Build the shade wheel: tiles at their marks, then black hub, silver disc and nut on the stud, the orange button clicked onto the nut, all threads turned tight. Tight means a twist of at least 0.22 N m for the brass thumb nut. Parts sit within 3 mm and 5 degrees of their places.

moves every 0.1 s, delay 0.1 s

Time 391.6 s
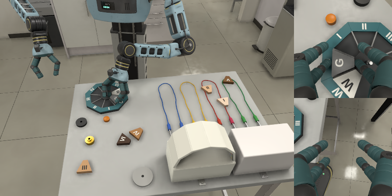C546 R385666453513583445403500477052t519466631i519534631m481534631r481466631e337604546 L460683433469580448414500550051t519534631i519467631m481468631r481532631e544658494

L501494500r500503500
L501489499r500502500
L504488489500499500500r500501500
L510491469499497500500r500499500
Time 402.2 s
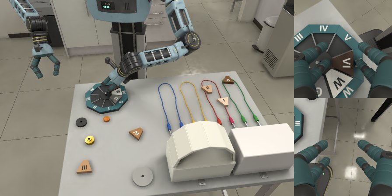C546 R385666453513583445403500477052t519466631i519534631m481534631r481466631e337604546 L454680453446578531550500587052t519534631i519466631m481466631r481534631e546645481

L525489495500484500500
L534494493500479500500
L539496492500476500500
L540498492500475500500
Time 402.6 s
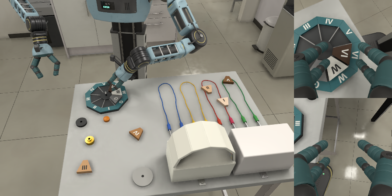C546 R385666453514583445403501477052t519466631i519534631m481534631r481466631e337604546 L462677451441578522535500594052t519534631i519466631m481466631r481534631e553643484

L540499492500475500500
L540499491500474500500
L540499491500474500500
L540499491500474499500
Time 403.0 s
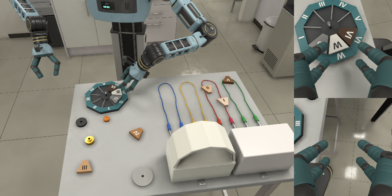C546 R385666453514583445403500477052t519466631i519534631m481534631r481466631e337604546 L474676448438578504507500600052t519534631i519466631m481466631r481534631e566640492

L540500492500475499500
L539500493500475500500
L539500494500474500500
L539499495500474500500
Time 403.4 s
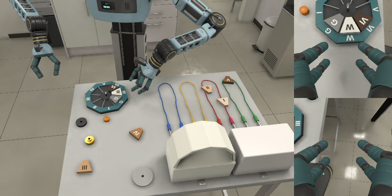C546 R385666453514583445403500477052t519466631i519534631m481534631r481466631e337604546 L487676444439578486478500598052t519534631i519466631m481466631r481534631e577633501

L539499496500474499500
L538499496500475499500
L538500497501474499500
L538500498500474500500
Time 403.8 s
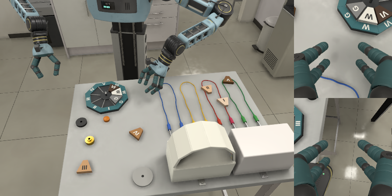C546 R385666453513583445403500477052t519466631i519534631m481534631r481466631e337604546 L500676442446579470451500587052t519534631i519466631m481466631r481534631e585623508

L538500499500474500500
L537499500500475500500
L537499501501475500500
L537499501501474500500
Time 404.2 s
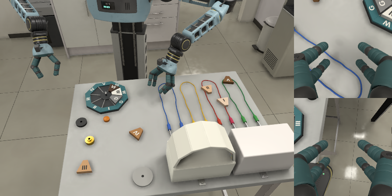C546 R385666453513583445403500477052t519466631i519534631m481534631r481466631e337604546 L512676441457579456429500570052t519534631i519466631m481466631r481534631e589609513

L537500502501474499500
L537500503500474499500
L537499504500474500500
L537499505500473500500
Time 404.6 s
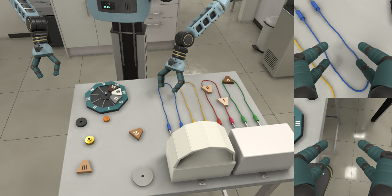C546 R385666453513583445403500477052t519466631i519534631m481534631r481466631e337604546 L524676441471580447412500547052t519534631i519466631m481466631r481534631e590596515

L537499506501473500500
L537500506501473500500
L536499507500474500500
L536500507500474500500
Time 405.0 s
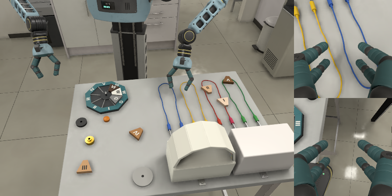C546 R385666453513583445403500477052t519466631i519534631m481534631r481466631e337604546 L536676442488580441402500520052t519534631i519466631m481466631r481534631e589589517

L536500509500474500500
L536499509501474500500
L536500511501473499500
L537499511501473499500
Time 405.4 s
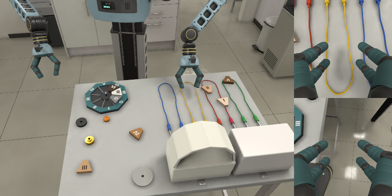C546 R385666453513583445403500477052t519466631i519534631m481534631r481466631e337604546 L548676445504580440400499492052t519534631i519466631m481466631r481534631e589586520

L536500512501474499500
L537499513500474500500
L536499513500474500500
L536500515500474500500
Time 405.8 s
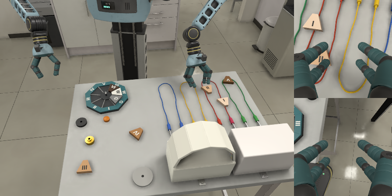C546 R386666453513583445403500477052t519466631i519534631m481534631r481466631e337604546 L560676448521581445407499464052t519534631i519466631m481466631r481534631e588583522

L536500515501474500500
L536500516501474500500
L535499517501474500500
L535499518501473500500
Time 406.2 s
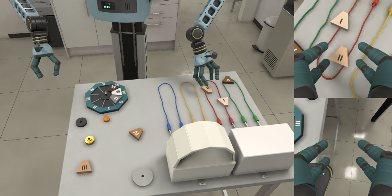C546 R386666453513583445403500477052t519466631i519534631m481534631r481466631e337604546 L572676453535581453421499439052t519534631i519466631m481466631r481534631e588581523

L535500519501473500500
L536500519500474500500
L536500519500474500500
L536500519500474500500
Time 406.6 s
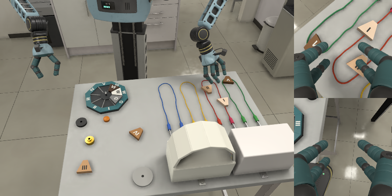C546 R386666453513583445403500477052t519466631i519534631m481534631r481466631e337604546 L584677459547582466442499419052t519534631i519466631m481466631r481534631e587580525

L536500520501474500500
L536501520501474500500
L534503519501475500500
L532505517500477500500
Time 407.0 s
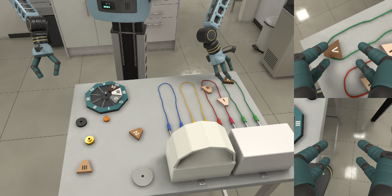C546 R386666453513583445403500477052t519466631i519534631m481534631r481466631e337604546 L595677465554582481467500405052t519534631i519466631m481466631r481534631e587579526

L524508513500482500500
L515511509
L506510505
hold
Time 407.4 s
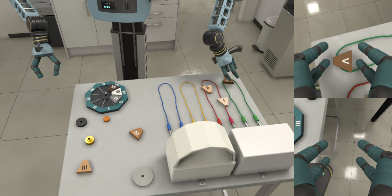C546 R386666453513583445403500477052t519466631i519534631m481534631r481466631e337604546 L603680469556582491486500401052t519534631i519466631m481466631r481534631e588580526

L500503501
hold
L500500501
hold
hold
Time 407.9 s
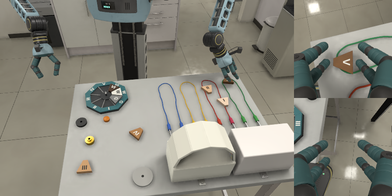C546 R386666453513583445403500477052t519466631i519534631m481534631r481466631e337604546 L603681469557582492486500401052t519534631i519466631m481466631r481534631e588581525

L500502501
L500505501
L500509500500499500500
L500512500
L499512500
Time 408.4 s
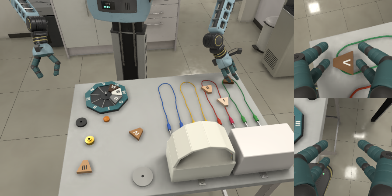C546 R386666453513583445403500477052t519466631i519534631m481534631r481466631e337604546 L603683469557582492487500401052t519534631i519466631m481466631r481534631e588582524

L499510501
hold
hold
L500501501
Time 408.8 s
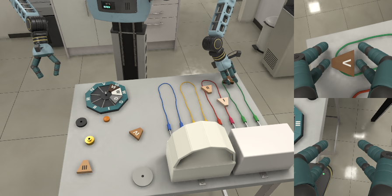C546 R386666453513583445403500477052t519466631i519534631m481534631r481466631e337604546 L603686469557582492487500401052t519534631i519466631m481466631r481534631e589585523

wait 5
L499499501
hold
hold
hold
Lt500495500i500505500m500505500r500495500
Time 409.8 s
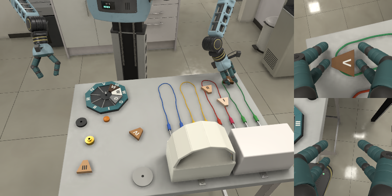C546 R386666453513583445403500477052t519466631i519534631m481534631r481466631e337604546 L603686469557582492487500401052t519534631i519466631m481466631r481534631e589585523

hold
Lt500496499i500506499m500506499r500494499
Lt500488497i500518496m500518496r500482496
L499499501t500483495i500526492m500527492r500473492
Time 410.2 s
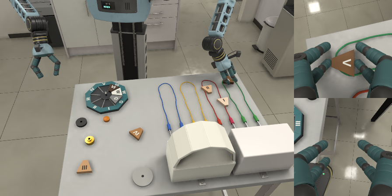C546 R386666453513583445403500477052t519466631i519534631m481534631r481466631e337604546 L603686469557582492487500401041t519529631i519472630m481470631r481530631e589585523

L499495501t500502501i500497501m500500501r500500501
L499491501
L500485501
L500483501m500501500
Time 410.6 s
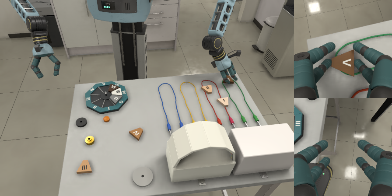C546 R386666453513583445403500477052t519466631i519534631m481534631r481466631e337604546 L603685469557582492487500401035t519527631i519476630m481470632r481530632e589584523

L500486501
Lm500502499
Li500499500r500498499
Lm500502499
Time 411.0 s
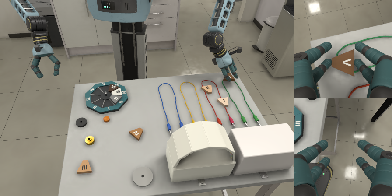C546 R386666453513583445403500477052t519466631i519534631m481534631r481466631e337604546 L603681469557582492487500401041t519529631i519472631m481470631r481530632e588581525

Lm500502499
Lm500503499r500498499
L500498501r500497500
L499493501500501500500m500503500
L495489499500503500500r500497500
L483488493500509500500
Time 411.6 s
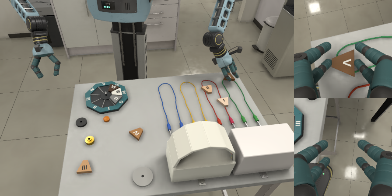C546 R386666453513583445403500477052t519466631i519534631m481534631r481466631e337604546 L603680469557582492487500401041t519529631i519471631m481470631r481530631e588581525

L470489487500515500500r500497499
L458492481500521500500r500496499
L452495478500524500500
L449497477500526500500
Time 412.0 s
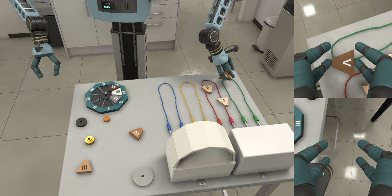C546 R386666453513583445403500477052t519466631i519534631m481534631r481466631e337604546 L595677465555582485474500404041t519529631i519471631m481470631r481530631e588580525

L448498477499526500500m500504500
L448499477499527500500
L448499477499527500500
L448499478500527500500
